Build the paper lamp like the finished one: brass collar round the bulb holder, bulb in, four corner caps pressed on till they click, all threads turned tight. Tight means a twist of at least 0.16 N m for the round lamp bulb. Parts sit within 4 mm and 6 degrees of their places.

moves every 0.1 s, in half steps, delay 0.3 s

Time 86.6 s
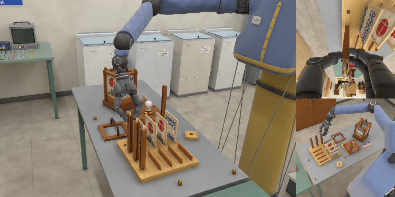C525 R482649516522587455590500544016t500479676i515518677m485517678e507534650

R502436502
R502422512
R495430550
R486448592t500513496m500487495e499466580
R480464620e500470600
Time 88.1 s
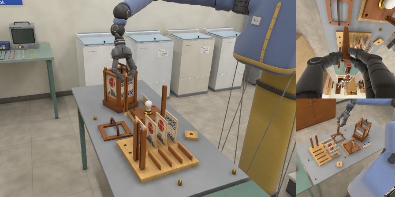C525 R472621577520587454591501541013t500481676i515516677m485517678e512515704

R574468605e558496609
R582468601502500498500e562496603
R584468597e568500605
R586470597502500498500
R586472597
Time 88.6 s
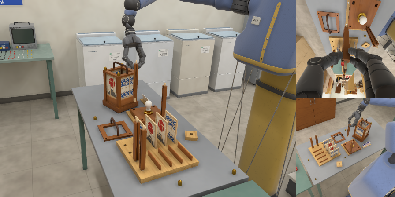C525 R486612607519587454592501540013t500481676i515516677m485518678e526513735

R584486595500500498500
R579510589
R559546565502500498500
R533576537502500498500e526520526
R514586512t500512495m500486494e502514506
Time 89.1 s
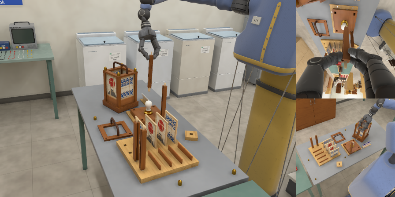C525 R507607633519587454592501539013t500481676i515516677m485518678e547517762

R504578500t500511496i500493497m500487495e492512498
R504572498t500512495i500492497m500486494
R504566500
R504552502
R504534500
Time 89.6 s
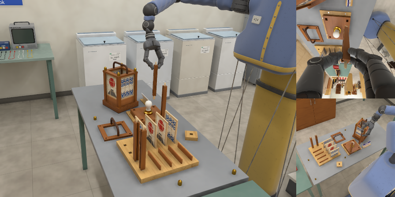C525 R513627640520587454592499539013t500481676i515516677m485517678e554522769

R504516498
Rt500508497i500495498m500489496
hold
hold
hold
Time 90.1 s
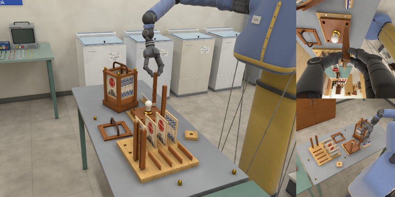C525 R514638640520587454592500539013t500481676i515516677m485517678e552525767

R502496500
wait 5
R502496500500496500500
R502494500500490500500
R502494500502486500500
R502496500502486500500
R500498500502488500500
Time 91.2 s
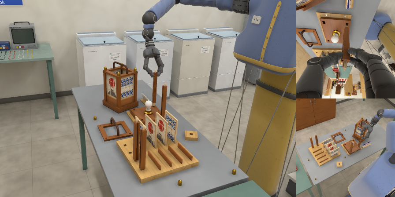C525 R513637640520587455592500540013t500481676i515516677m485517678e551525767

R500498500502488500500
R502496500502486500500e482490484
R502496500504486500500
R500498500504488500500
R502498500502488500500
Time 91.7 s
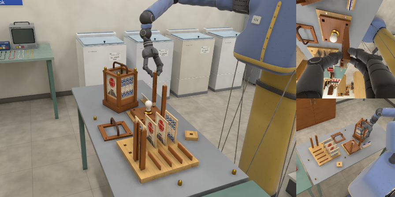C525 R513637641525587458586499550013t500481676i515516677m485517678e548524763

hold
R504496500
hold
hold
hold
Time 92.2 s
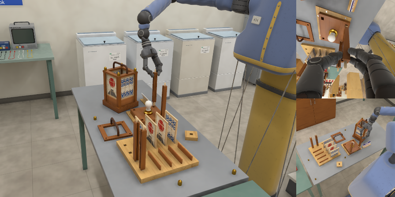C525 R513637641530588463581498559013t500481676i515516677m485517678e544522760

hold
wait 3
R502500498
R500504498
R500506498
R502506498
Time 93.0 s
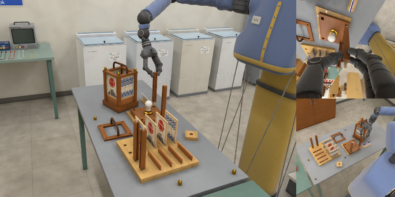C525 R513637641530588463581498559013t500481676i515516677m485517678e544522759

R502508500
R504508500500500502500
R504508498
R504506498
R502508498
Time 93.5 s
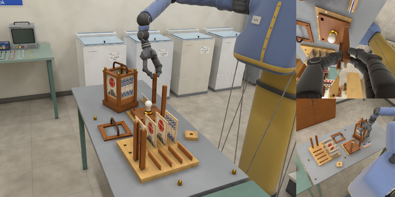C525 R512640641530588463581498559013t500481676i515516677m485517678e543523759

R502508500
R504508500
R504508498
R504508498
R504508498
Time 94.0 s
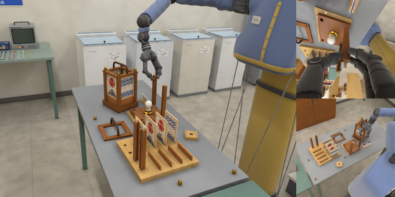C525 R513643641529588463581498559013t500481676i515516677m485517678e543523758

R504508500
R504510500
R504508498t500508498i500496499m500488495
R504504498
R504496500t500509497i500495498m500487495
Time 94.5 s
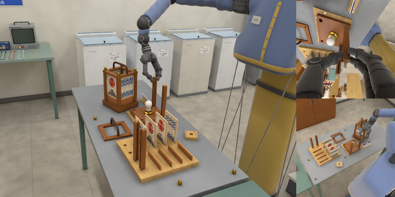C525 R513646641529588463581498559013t500481676i515516677m485517678e542524758

Rt500510496i500494498m500487494
R502498498
hold
hold
hold
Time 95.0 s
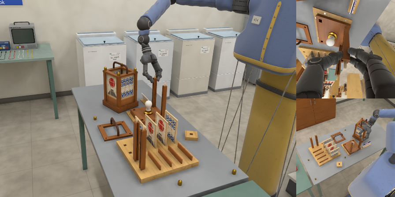C525 R513647641529588463581498559013t500481676i515516677m485517678e542525758

Rt500508497i500495498m500489496
Rt500503499i500498499m500496498
Rt500499500i500501500m500501500
Rt500498500i500502500m500502500
Rt500497500i500504500m500503500
Rt500496500i500505500m500503500
Rt500493500i500509501m500507500
hold
Ri500506500m500505500
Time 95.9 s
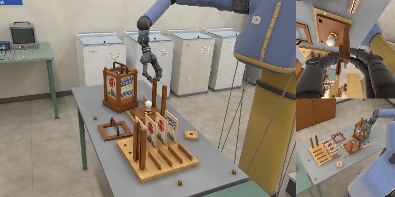C525 R513647641529588463581498559021t500477676i515519677m485521678e542525757

Ri500503500
R504494500
R504476500
R504454498t500498500i500502500m500502500
R502434498
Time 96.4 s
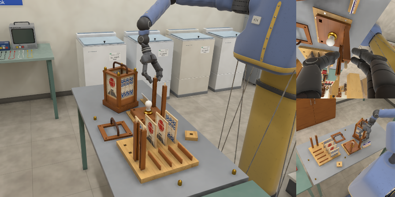C525 R513647641529588463581498559033t500471676i515527678m485527678e542525757

R502420498
R502404492
R500394480e502470502
R493424442500500498500
R488466400500502498500
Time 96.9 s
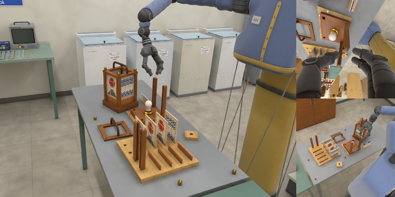C525 R513632641529588463581499559037t500470676i515529678m485529678e545522760

R482496378500504498500
R482506374500504500500
R484510376498504500500e436498409
R486508378498506502500e442500407
R484506378498506502500e444504409
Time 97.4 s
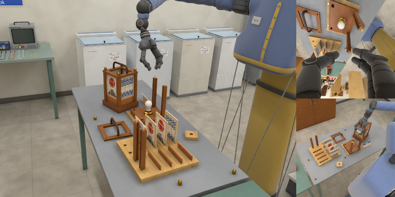C525 R509620620529588462582498557037t500469676i515529678m485529678e536517749

R484508378498506502500e450508403
R482510376498506500500e452512399
R482510376498506500500e456514401
R480506376496506502500e464510395
R482510378
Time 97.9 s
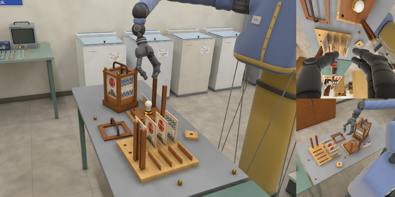C525 R504623587527588461584498554037t500469676i515529678m485529678e520516723

R484510378498504502500
R484508376498506502500
R482508376498506502500
R482510378498506502500e484518390
R482510376498506502500e490516384
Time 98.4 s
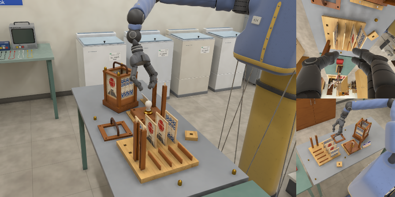C525 R498626551526587458586498551037t500469676i515529678m485529678e508520688

R482508376498506502500e492516384
R482508378498506502500e498520384
R482510382498506502500e504518384
R486510398
R487508416498504504500
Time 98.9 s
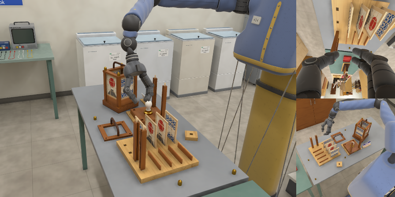C525 R493629522525587457588498547037t500469676i515529678m485529678e506522664

R493516448
R496522478
R500518496
R502506500
hold
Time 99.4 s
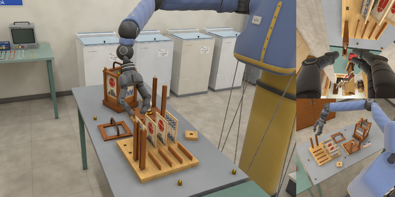C525 R490633500523587456589499545037t500469676i515529678m485529678e508525640

hold
hold
hold
R504518500
R504540500
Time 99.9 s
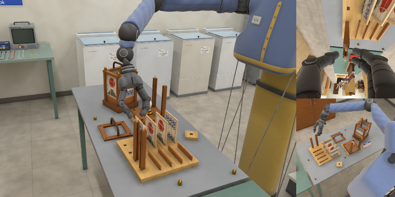C525 R490635500522587455590500545037t500469676i515529678m485529678e508527639

R504550498
R502542498
R502538500500502500500
R502530500
R504516500
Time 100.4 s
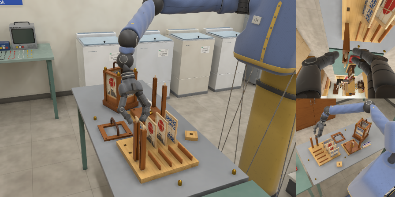C525 R490643500522587455589500545037t500469676i515529678m485529678e508531638

R504504500
R502498500
Rt500503500i500496500m500496500
Rt500504500m500495500
Rt500504500i500496500m500495500
Rt500504500i500496500m500495500
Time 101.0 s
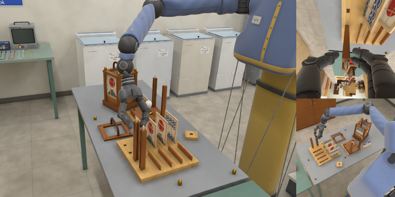C525 R490649500522587455590500544037t500469676i515529678m485529678e509536637

Rt500504500i500496500m500495500
Rt500504500i500496500m500495500
Rt500504500i500496500m500495500
Rt500504500i500496500m500495500
Rt500499500i500496500m500500499
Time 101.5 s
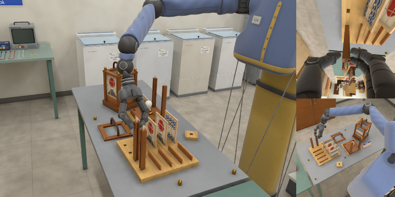C525 R490649500522587455590500544025t500475676i515523678m485522678e509536637

Rt500502499i500498499m500497499
Rt500509497i500495498m500493497
Rt500515494i500492496m500489496
Rt500516494i500490496m500488496
hold
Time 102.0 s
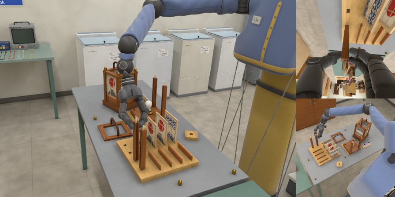C525 R490649500522587455590500544020t500477677i515519678m485519678e509536637

Rt500514495
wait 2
R504482500
R504466500
R504446500
R502434502500498500500
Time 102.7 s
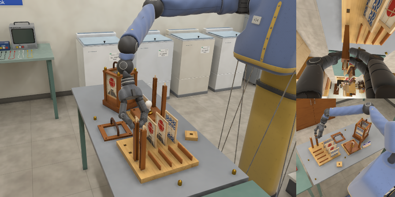C525 R490649500522587455590500544016t500480676i515519677m485518678e509536637

R494416514500492500500
R485414532500484500500e498436510
R465438561502472500500e500442506
R447470589502460500500e502456500
R440494603502452500500e504462486
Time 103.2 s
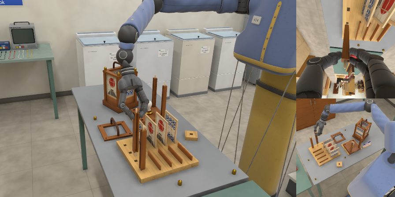C525 R489635502523586455589500546016t500480676i515519677m485518678e508528640

R438496605500450500500e506460474
R444496605500450500500e513458456
R452498609502448500500
R470492611502446500500
R488494616502444500500e515468448
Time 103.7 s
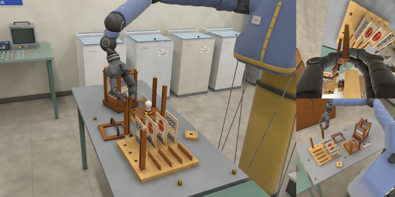C525 R475627527538586467564501577016t500480676i515519677m485518678e508512641

R512494618502444500500e509482470
R538496613504444500500e506482484
R558496609504446500500e504472504
R570498601504448500500e502472520
R576498599502450500500
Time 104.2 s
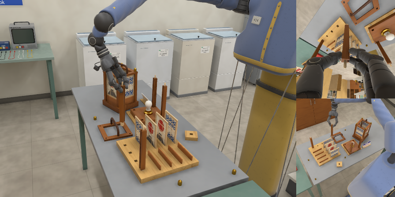C525 R470626554549586486526501597016t500480676i515519677m485518678e510503637

R578500595504450498500
R573504589504454498500
R563516577502458498500
R541538549502474500500e494524508
R518554520502488500500e488554498
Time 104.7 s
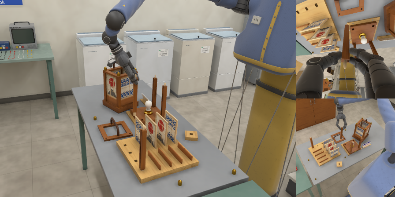C525 R486626582549587509480501598016t500480676i515519677m485518678e510492649

R506552504e488556486
R502534498
R506516498
hold
hold
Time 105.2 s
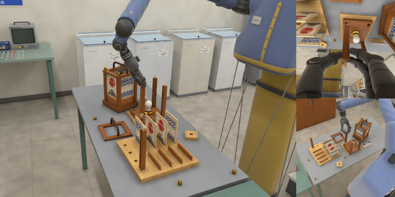C525 R494636593546586520461500592016t500480676i515519677m485518678e509496652

hold
hold
hold
hold
hold
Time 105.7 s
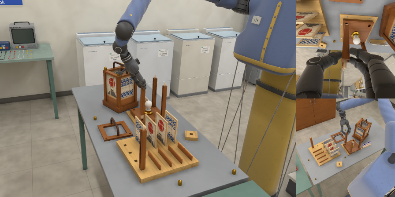C525 R495638593546586520461500592016t500480676i515519677m485518678e509497652

hold
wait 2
R504498498
R506502498
R506504498
R506504498
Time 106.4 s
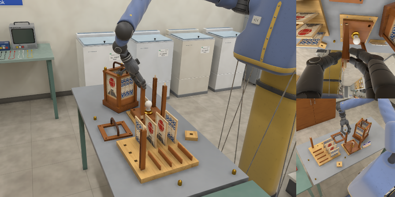C525 R495638593546586520461500592016t500480676i515519677m485518678e509497652

R504504498
R504506498
R504508500
R504508500
R504508500
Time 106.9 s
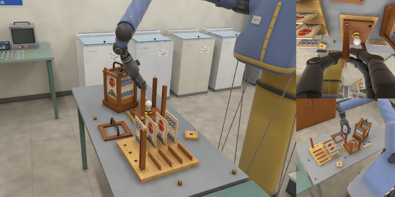C525 R495639593546586520461500592016t500480676i515519677m485518678e509498652

R504508498
R502510498
R502508498
R502508500
R504508500
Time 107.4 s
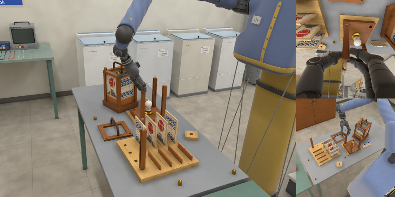C525 R495643593546586520461500592016t500480676i515519677m485518678e508501651

R504510500
R504510498
R502508498
R502506498
R504502500
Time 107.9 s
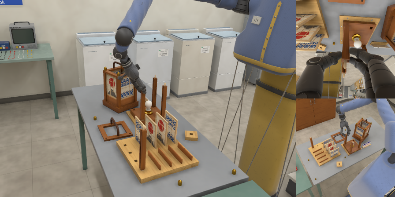C525 R495646593546586520461500592016t500480676i515519677m485518678e508503650

R504496500
hold
hold
hold
hold
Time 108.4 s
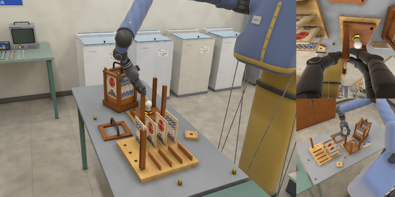C525 R495647592546586520461500592016t500480676i515519677m485518678e508504650

hold
Rt500509497i500493498m500492497
Rt500502499i500498499m500498499
Rt500499500i500501500m500501500
R504498500t500498500i500502500m500502500
Rt500497500i500503500m500503500
Rt500495500i500506500m500507500
Rt500495500m500507500
hold
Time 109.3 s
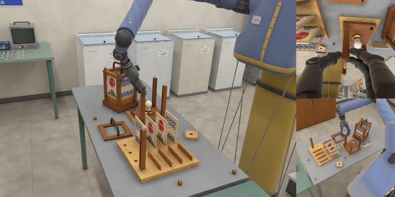C525 R495647592546586520461500592021t500477676i515521677m485520678e508504650

Rt500498500i500502500
hold
R504490500
R504468500
R504444498t500498500i500503500m500502500
R504424498
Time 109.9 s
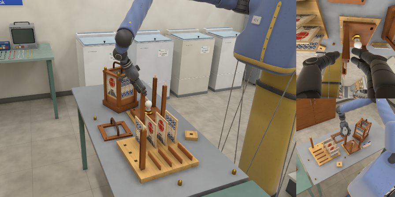C525 R495647592546586520461500592033t500471676i515527678m485527678e508504650

R504410496500502500500
R504396484500506500500
R503402462502516498500
R503444420502532498500
R504488386500544498500
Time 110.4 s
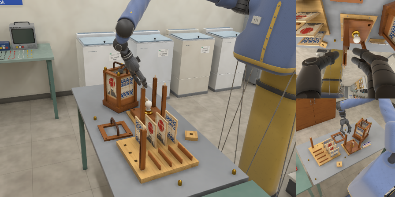C525 R495632592546587519461500592037t500470676i515529678m485529678e509494654

R504512372500550498500
R504516372500554500500
R506516374498554500500
R508514374498554500500
R510514372498554502500
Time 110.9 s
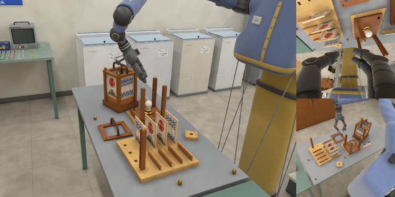C525 R495620570550586506490499600038t500469676i515530678m485529678e509496651

R508514370498554502500
R508516370498554500500
R508516370496554500500
R508516370496554502500e501562470
R508514372498554502500
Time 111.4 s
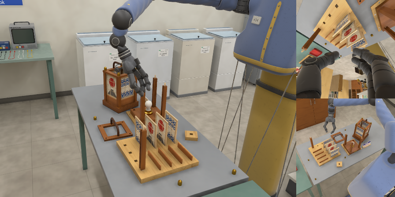C525 R496624537547587483537499593038t500469676i515530678m485529678e507513646

R508514372498554502500
R510514378498552502500
R508514394498544502500
R507516416498536502500
R505524450498522502500
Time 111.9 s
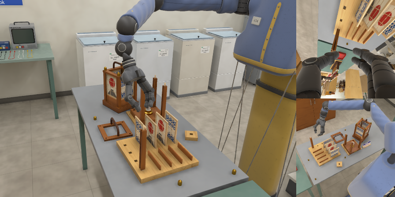C525 R497628503533587463575499566038t500469676i515530678m485529678e508527635

R504526480498510502500
R504518496
hold
R504500498
hold
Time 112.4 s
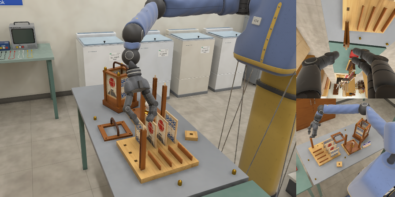C525 R497634485522587456590500544038t500469676i515530678m485529678e511535626

hold
hold
hold
hold
hold
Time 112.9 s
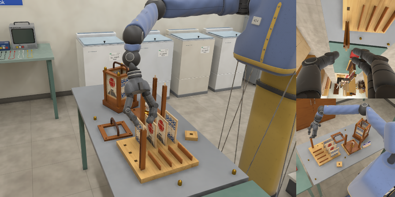C525 R497635485522587455590500544038t500469676i515530678m485529678e511536626

R504518500
R504538500500502500500
R504548500
R502544500
R502538500
R502530500
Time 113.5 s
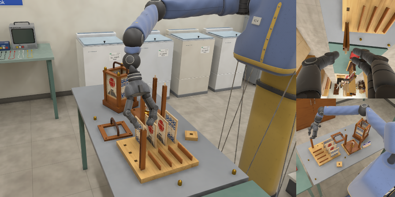C525 R498639485522587455590500544038t500469676i515530678m485529678e511539626

R504516500
hold
hold
Rt500503500i500497500m500496500
Rt500504500i500496500m500495500
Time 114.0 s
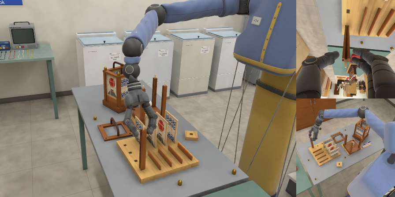C525 R497649485522587455590500543038t500469676i515530678m485529678e512544625

Rt500504501m500495500
Rt500504501i500496501m500495500
Rt500505500i500496500m500495500
Rt500506500i500495500m500495500
Rt500506500i500495500m500495500
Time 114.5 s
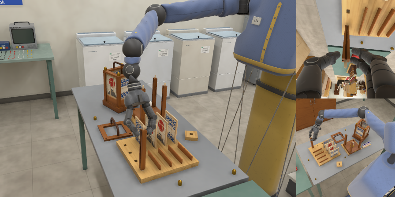C525 R497649485522587455590500543029t500473677i515526678m485524678e512544625

Rt500506500i500495500m500495500
Rt500500499i500495500m500499499
Rt500505498i500498499m500496498
Rt500511496i500494498m500492497
Rt500517493i500491496m500488496
Rt500517493i500489496m500487496
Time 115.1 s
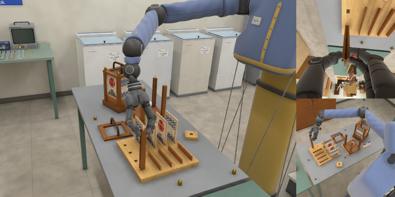C525 R497648485522587455590500543018t500479677i515520678m485520679e512544625

hold
Ri500489496
Rm500487495
hold
R502494498
R502482498
R504464500
R504440502e496470502
R500428508500506500500e494462514
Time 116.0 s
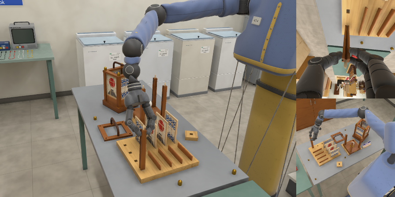C525 R497649485522587455590500543016t500481676i515520678m485519678e512544625

R483438538500526500500
R467460575500550500500t500513495i500492497
R452472601498566498500t500514494m500486495
R446480609498574498500
R446486609500576498500e494512610
